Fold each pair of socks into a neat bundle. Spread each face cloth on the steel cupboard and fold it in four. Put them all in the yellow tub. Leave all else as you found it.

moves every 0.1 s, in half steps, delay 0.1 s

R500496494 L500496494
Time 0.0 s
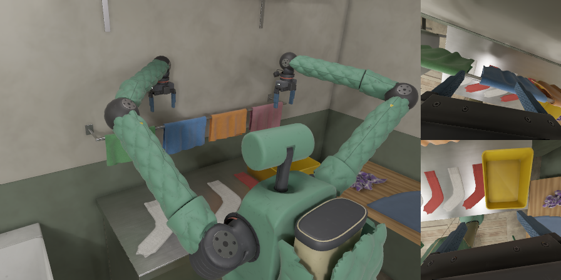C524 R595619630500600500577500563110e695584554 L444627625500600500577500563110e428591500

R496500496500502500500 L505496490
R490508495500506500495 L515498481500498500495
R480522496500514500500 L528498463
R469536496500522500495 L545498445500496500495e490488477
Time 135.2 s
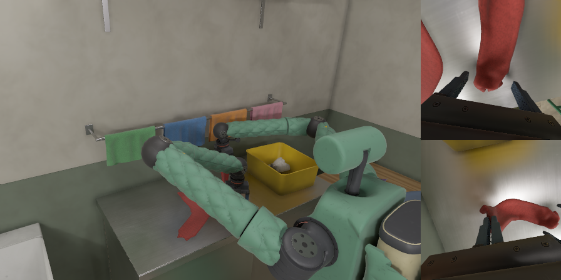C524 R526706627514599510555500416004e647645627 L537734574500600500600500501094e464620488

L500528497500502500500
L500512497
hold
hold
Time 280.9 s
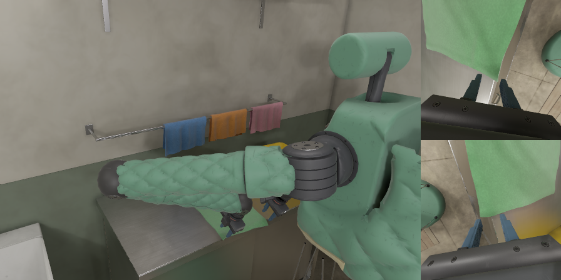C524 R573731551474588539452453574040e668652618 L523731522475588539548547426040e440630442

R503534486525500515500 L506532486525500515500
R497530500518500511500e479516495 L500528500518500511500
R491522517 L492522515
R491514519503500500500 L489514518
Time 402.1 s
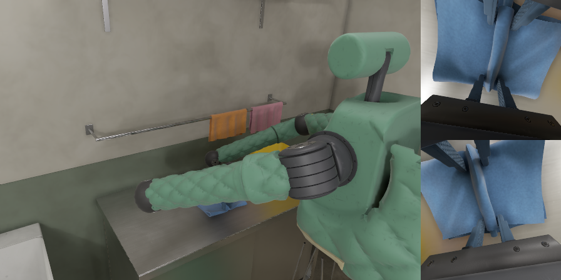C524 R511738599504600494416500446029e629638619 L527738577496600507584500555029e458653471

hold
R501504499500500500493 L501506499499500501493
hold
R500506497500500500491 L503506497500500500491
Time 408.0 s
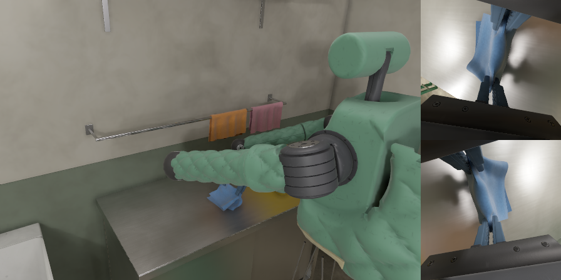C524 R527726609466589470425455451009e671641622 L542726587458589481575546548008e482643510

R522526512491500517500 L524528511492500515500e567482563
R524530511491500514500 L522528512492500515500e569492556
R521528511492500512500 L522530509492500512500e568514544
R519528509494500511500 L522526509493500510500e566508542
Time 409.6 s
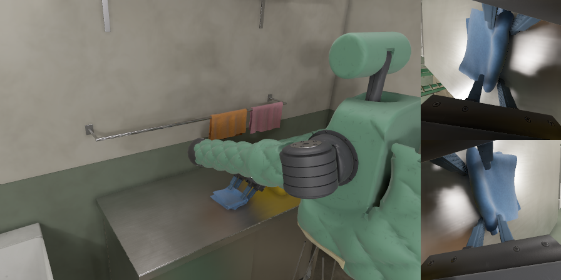C524 R535735614452579461434439457028e682648618 L550735592444578472566562543030e499637526

R508496503 L511494503
R519488509501500499508 L521488508501500499500
R526470514505500493500 L528470512505502493500
R526450514509500486511 L528450512509502486500
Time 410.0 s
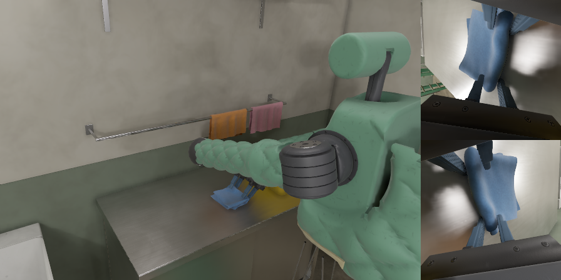C524 R537733615453579461433439457036e685646619 L552733594445579473566561543030e500636527

R517438506514500476500 L518438508515500478500e474484489
R510432502517500471509 L504436499518498472500e451482474
R514426503517500474500 L481442485518500470500e431488455
R525422507515500478506 L462450470517500471500e418494437
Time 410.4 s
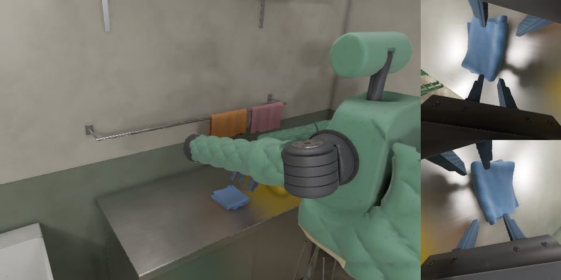C524 R541721618464588469426453452054e684637622 L556722596457588481574547548030e492631523

R539430510511500482500 L446460460515500475500e412496426
R546440512508500485505 L438468454515500478500e415498420
R549450512508500485500 L435476451512500481500
R550456513509500486507 L434476452512500481500
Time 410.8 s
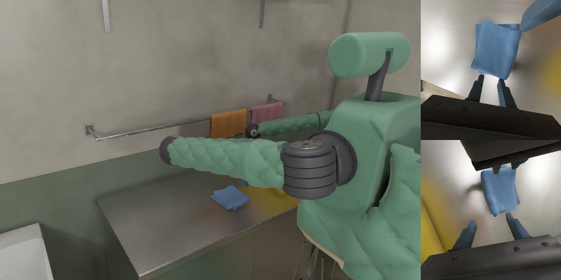C524 R548707620477594477420468449065e688626624 L545712588474596492581526552030e472627506

R557466515509500486500e494478505 L431476452512500481500
R566472518509500486505 L430472453515502484500
R576476520509502486500 L434472458517506489500
R588480522510504488504 L439472464517508495500e455488425
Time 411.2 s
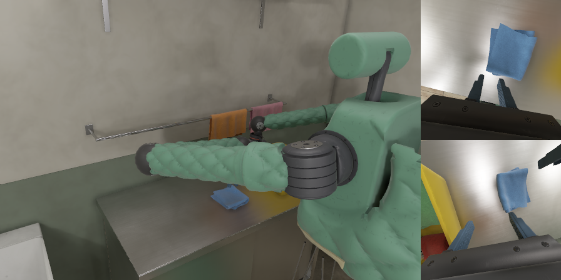C524 R562698625487598485417481447077e698617623 L529706578488599504585508553030e452625478

R590484523512506489500 L447476470516508499500
R592488526510506490505 L450476473516510499500
R591492525510504490500 L450478475517510498500
R591494525510504490506e529490490 L446478477517508498500
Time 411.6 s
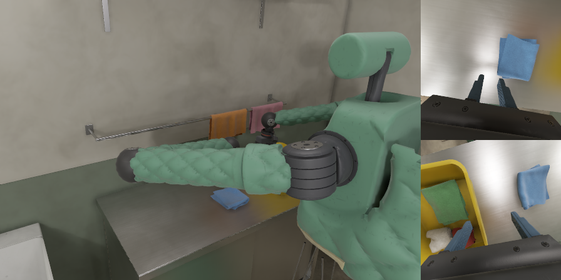C524 R581694631493600493414491450086e713613619 L517700572491598517588500547030e444621462

R590496523510504490500e526490490 L442478475517508498500
R590500523507504490500e523492490 L437476473518510499500
R587516520506504495500 L432474476524514502500
R580536519503502497500 L431476479525516504500
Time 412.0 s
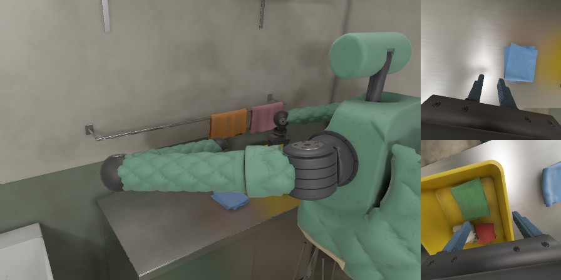C524 R600694636499600499412499452092e727609613 L505695567493595531591494541030e438619442

R573552517 L431478482525514504500e487498427
R560556515 L438480486522512504500e491496440
R543548512 L452486490517510503500e496498463
R524532505 L471494492510506502500
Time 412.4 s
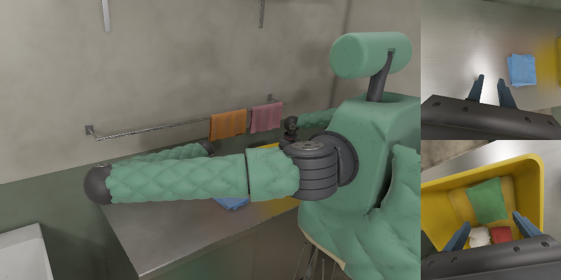C524 R613703640500600500412500452092e734609608 L492690564494588546595491531030e435617428

R510516502 L487498495506502500500
R504504499
L500502497
hold
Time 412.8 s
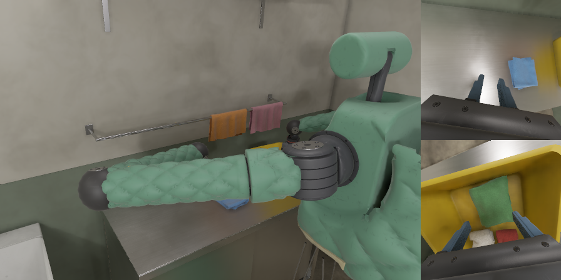C524 R617707641500600500412500452092e736610607 L488689563494586551596490528030e435616422

hold
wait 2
R499498496
hold
R500500497
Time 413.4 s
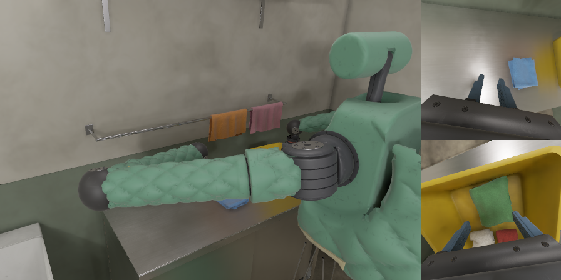C524 R617707641500600500412500452092e736610607 L488689563494586551596490528030e435616422

hold
hold
R500508497
R500522497
R500542494
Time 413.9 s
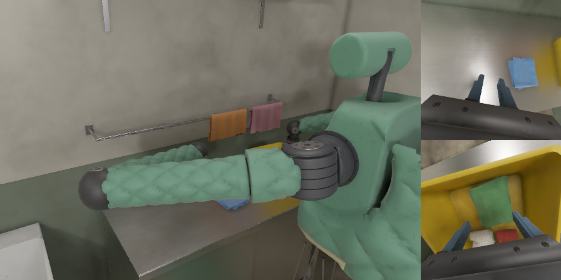C524 R617709641500600500412500452092e735610608 L488689563494586551596490528030e435616422

R500556494
R499564496
R500566497
R500566494
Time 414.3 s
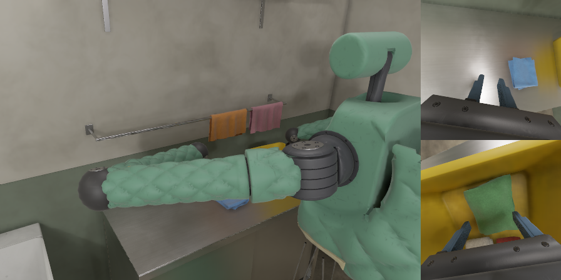C524 R616720641500600500412500452092e733614609 L488689563494586551596490528030e435616422

R500562494
R500546494
R500530494e455520522
R500512497
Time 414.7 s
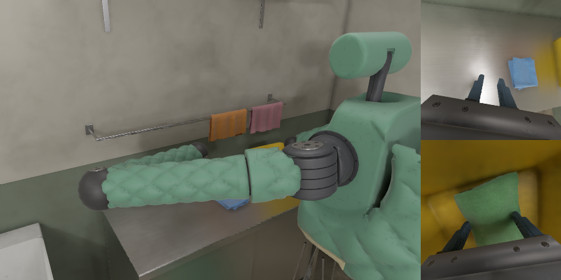C524 R616732640500600500412500452092e729618610 L488689563494586551596490528030e435616422

hold
hold
R500502497
R500510497
R500516497
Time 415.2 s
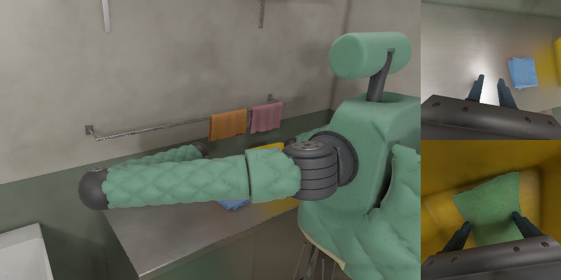C524 R616733641500600500412500452092e728618611 L488689563494586551596490528030e435616422

R500514497
R500508497
R500506497
hold
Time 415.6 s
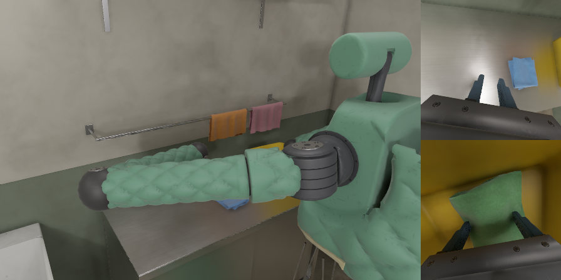C524 R616736640500600500412500452092e727619611 L488689563494586551596490528030e435616422

hold
hold
R503504497
R503504497500498500496
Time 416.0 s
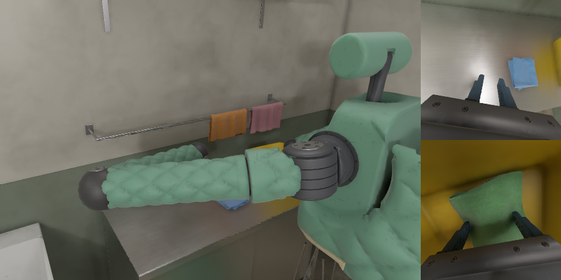C524 R616736640500600500412500452092e727619611 L488689563494586551596490528030e435616422

hold
R500504497501500499496
hold
R503504497
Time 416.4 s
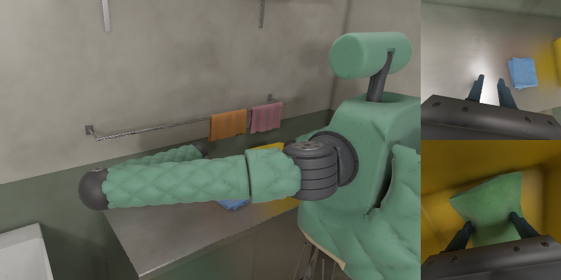C524 R616736640500600500412500452084e727619611 L488689563494586551596490528030e435616422

R503504497
hold
hold
R503506497
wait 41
R501504499500500500496
hold
hold
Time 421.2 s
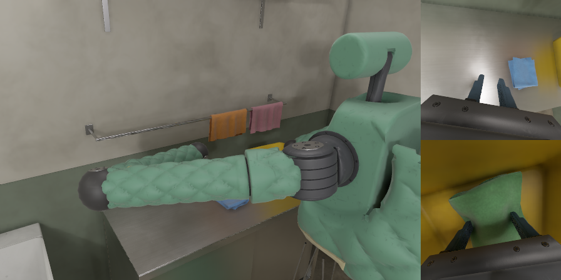C524 R616736640499600500412499452084e727619611 L488689563494586551596490528030e435616423

R502506496501500499496
hold
R503504497500500497497
hold
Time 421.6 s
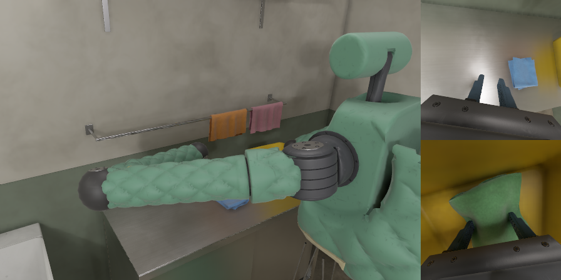C524 R616736640499600500412499452074e727619611 L488689563494586551596490528030e435616423

hold
R503506497501500499496
hold
R503504497500500500496
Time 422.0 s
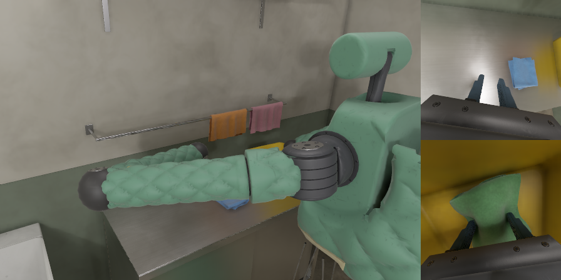C524 R616736640500600500412500452070e727620611 L488689563494586551596490528030e435616423

hold
R503506497501500499496
hold
R503504497501500499496
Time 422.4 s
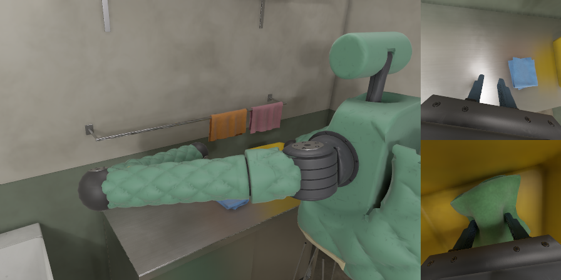C524 R616736640499600500412499452063e727619611 L488689563494586551596490528030e435616423

hold
R503506497499500499497
hold
R503504497501500499496
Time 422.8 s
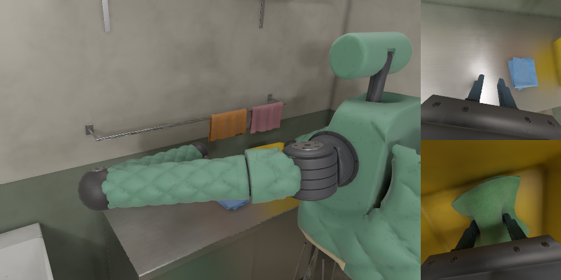C524 R616736640499600500412499452056e727620611 L488689563494586551596490528030e435616423

R503504497501500499500
R503506497501500499496
hold
R503504497500500500496
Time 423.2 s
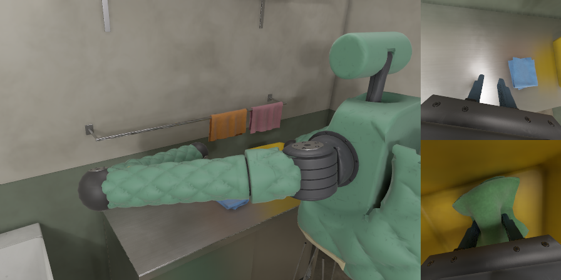C524 R616736640500600500412500452049e727620611 L488689563494586551596490528030e435616423

hold
R503506497500500497496
hold
R501506499501500499497
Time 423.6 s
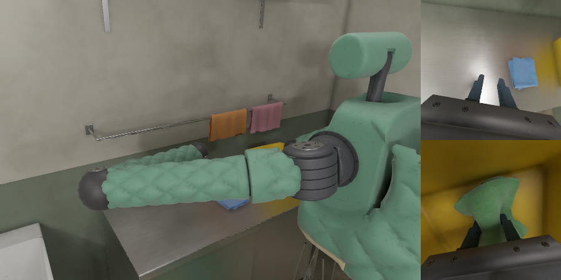C524 R616736640500600500412500452042e727620611 L488689563494586551596490528030e435616423

hold
R503504497500500500496
hold
R503506497500500500496
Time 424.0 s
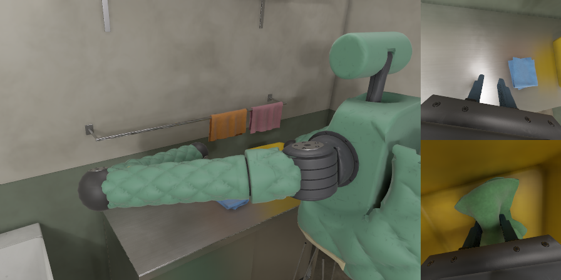C524 R616736640499600500412500452038e727620611 L488689563494586551596490528030e435616423

hold
R503506497501500499497
hold
R502504496500500497496
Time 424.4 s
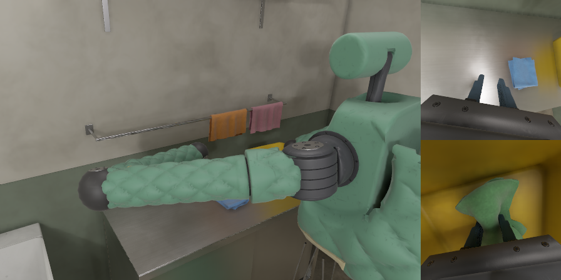C524 R616736641499600500412499452034e727620611 L488689563494586551596490528030e435616423

hold
R503506497500500500496
hold
R504506496500500500496
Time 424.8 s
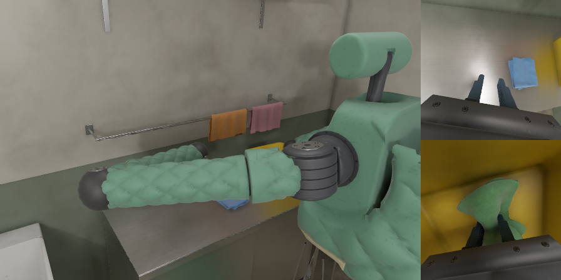C524 R616736641500600500412500452030e727620611 L488689563494586551596490528030e435616423

hold
R503506497
hold
R503504497500500497496
hold
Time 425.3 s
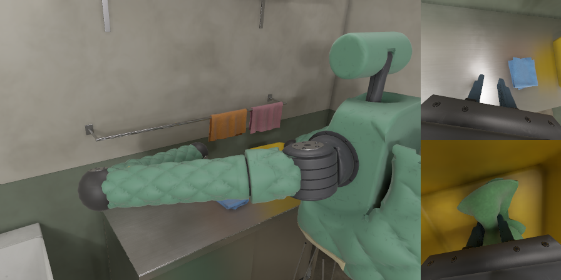C524 R616736641500600500412500452028e727620611 L488689563494586551596490528030e435616423

R502506496501500499506
hold
hold
R499496496
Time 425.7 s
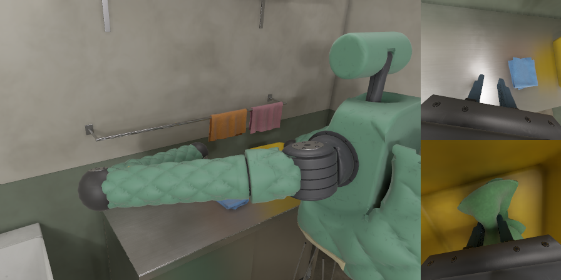C524 R616736640500600500412500452027e727620611 L488689563494586551596490528030e435616423

R499492496
R496480496500500500506
R492466494
R486458491499500499506
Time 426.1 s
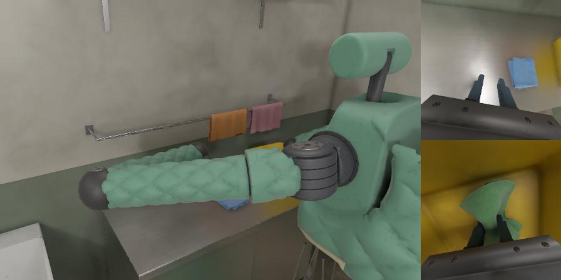C524 R615732640500600500412500452026e728618611 L488689563494586551596490528030e435616422

R482458489
R478460488
R475462488
R474468486
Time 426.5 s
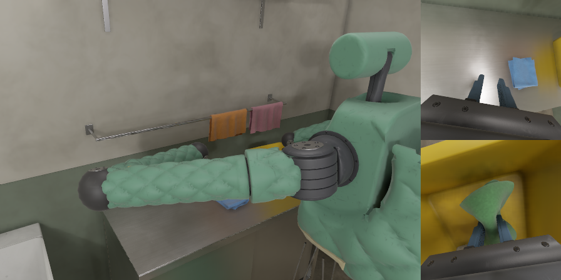C524 R610723638500600499412500452025e727617611 L488689563494586551596490528030e435616422

R475472485
R479478486
R488486490
R495494494
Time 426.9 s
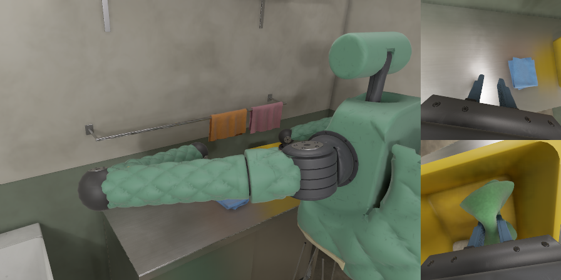C524 R606718636500600499412500452025e725616612 L488689563494586551596490528030e435616422

hold
hold
hold
R500500497
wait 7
R500504497
R500510497
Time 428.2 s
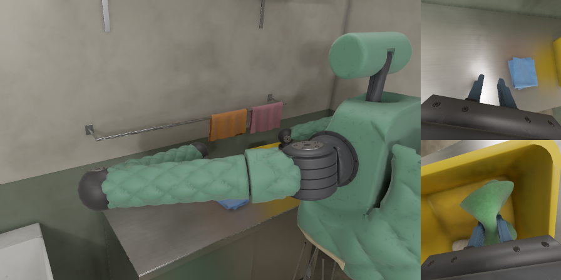C524 R606718636500600499412500452025e725617613 L488689563494586551596490528030e435616422

R500518497503502500500
R500524497
R501526499
R506526500e460516518
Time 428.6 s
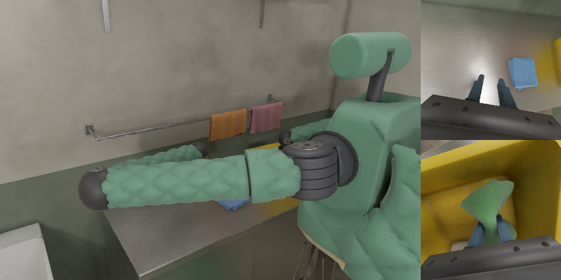C524 R605721636500600500412500452025e724618613 L488689563494586551596490528030e435616422

R514524503
R520520506
R522518509
R522516509
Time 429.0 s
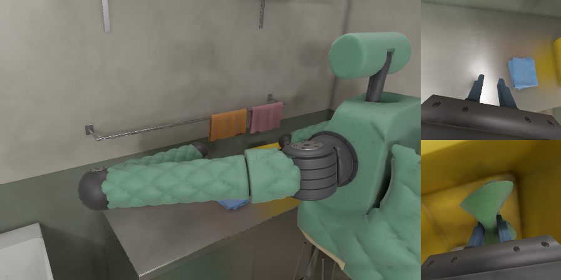C524 R608727638500600500412500452025e725618612 L488689563494586551596490528030e435616422

R524516508
R521516508
R522516509
R522516509
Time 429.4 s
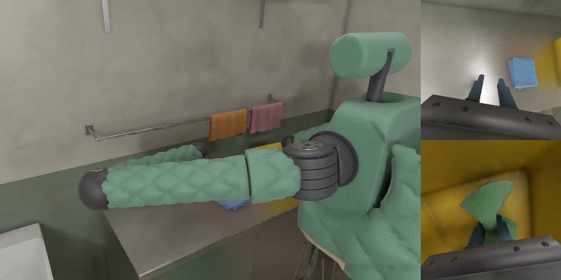C524 R613730640500600500412500452025e727618611 L488689563494586551596490528030e435616422

R525516509
R522514507
R517508503
R510504502
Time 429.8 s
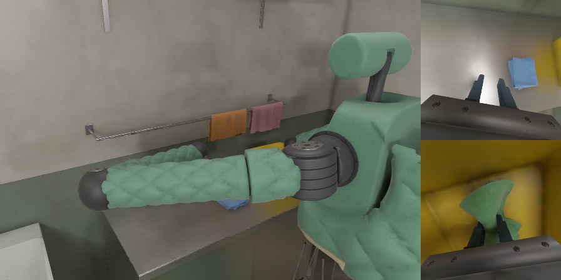C524 R617733642500600500412500452025e729618610 L488689563494586551596490528030e435616422

R504502502
hold
hold
hold
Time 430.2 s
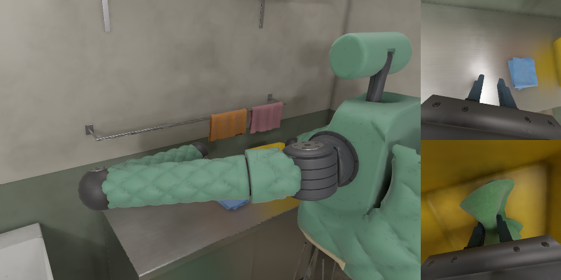C524 R618734643500600500412500452025e729618610 L488689563494586551596490528030e435616422

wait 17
R503502497500500500511
R506502497500500500527
R507502499
R506500500500500500530
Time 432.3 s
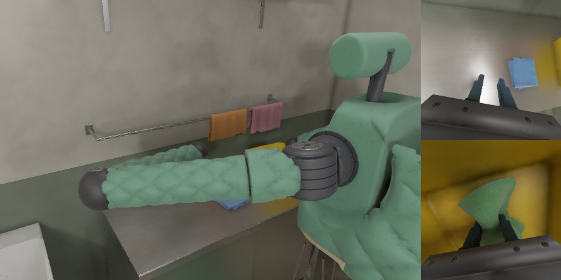C524 R619734643500600500412500452052e730618610 L488689563494586551596490528030e435616422

R506500500
R506502500501500499514
R504502499
R504502499500500500512
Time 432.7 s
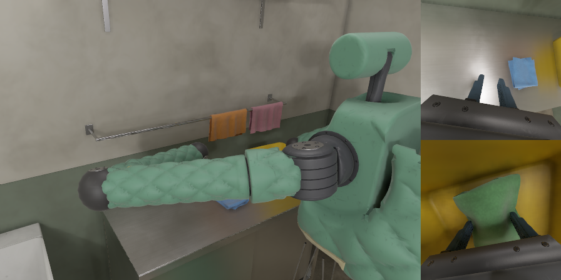C524 R620734644500600500412500452082e730618610 L488689563494586551596490528030e435616422

R504500499
R506500500500500500504
R504500499
hold
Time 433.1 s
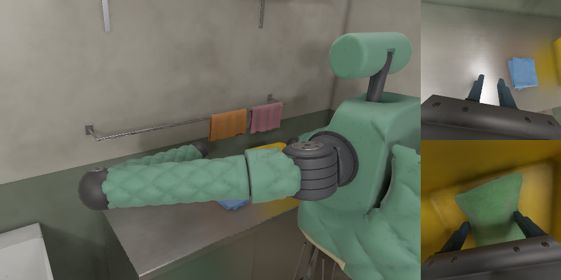C524 R621734644500600500412500452098e731618609 L488689563494586551596490528030e435616422

hold
R502488496
R500472494
R499448496
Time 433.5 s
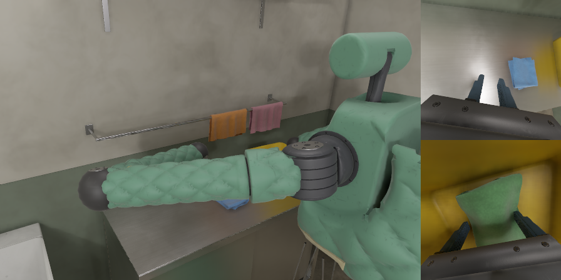C524 R621732644500600500412500452098e732617609 L488689563494586551596490528030e435616422

R496430496
R495416494
R493416490500500500496e482486513
R483414488e474486519
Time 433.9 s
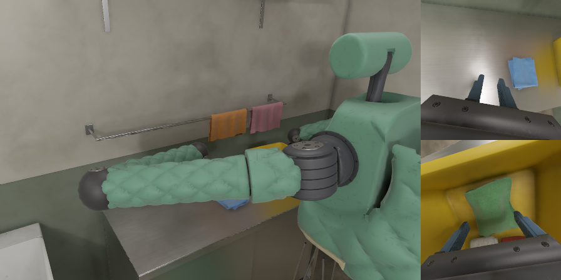C524 R620715643500600500412500452098e736612607 L488689563494586551596490528030e435616422

R475418485
R465424480
R454434474
R440456468500496500500
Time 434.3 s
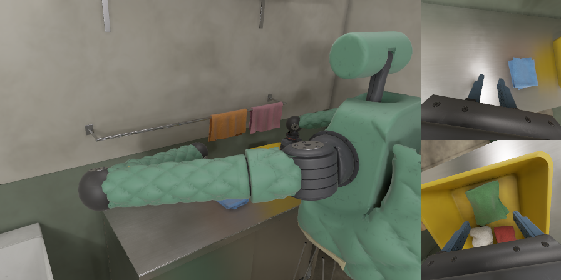C524 R614700640500600500412500452094e736609607 L488689563494586551596490528030e435616422

R428476460
R422486457500496500500
R421490456500494500500e398520551
R420492454
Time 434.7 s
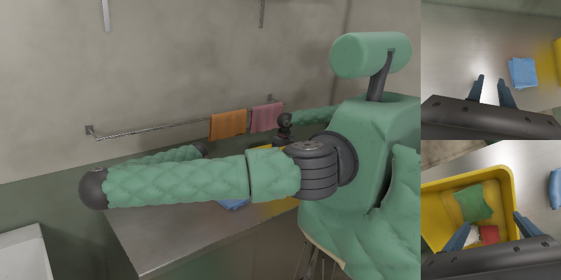C524 R597695631500600500414500449094e722611615 L488689563494586551596490528030e435616422

R422492457500496500500
R421496456500496500500
R422498457500496500500
R421500456
